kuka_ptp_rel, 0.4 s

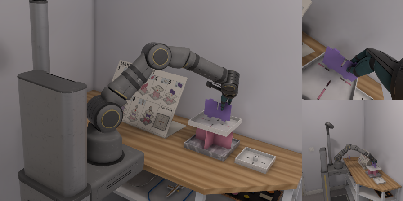R joints 24 38 -15 78 62 50 -66, 580 -215 196, 12 25 -96, 99 0 12, 0, tips 13 33 104, 18 44 105, 4 44 105. Torso joints 568. Base. Camera -760 -715 736, 78 51 -36, 56 -82 6

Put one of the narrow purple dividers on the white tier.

PTP_REL {A1 0.36, A2 0.65, A3 1.06, A4 1.88, A5 1.46, A6 -1.84, A7 -2.55}
